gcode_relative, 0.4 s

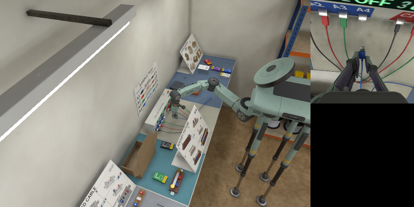R 769 110 86, 0 0 -100, 11 -99 0, 15. Base. Camera 287 1304 1517, 35 -62 -70, -90 -42 -8

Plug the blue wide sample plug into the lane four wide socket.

G91 G1 X25.8 Y3.7 Z-15.5 A0.0 B0.0 C0.0 S0.5
